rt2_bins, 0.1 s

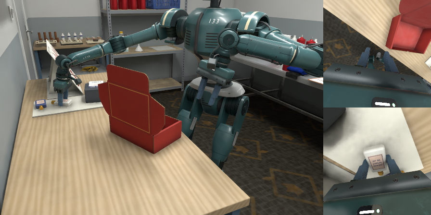R 566 -519 26, 10 -14 -98, 78 62 -1, 50. L 415 231 201, 19 -18 -97, -1 -98 18, 40. Base. Camera 1114 659 517, -68 -61 -40, -67 74 1

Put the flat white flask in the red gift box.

0 128 128 129 128 128 128 166 128 128 128 128 128 128 162 128 128 128
